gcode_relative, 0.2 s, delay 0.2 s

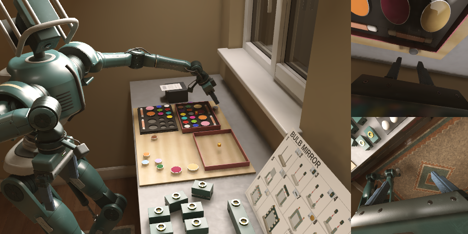R 321 -451 319, 0 0 -100, 0 -100 0, 110. L 575 616 70, 47 16 -87, -32 95 0, 42. Base. Camera 754 -1053 878, -20 86 -48, 98 21 -3

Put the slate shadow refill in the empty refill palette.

T2 G91 G1 X0.1 Y0.3 Z-2.1
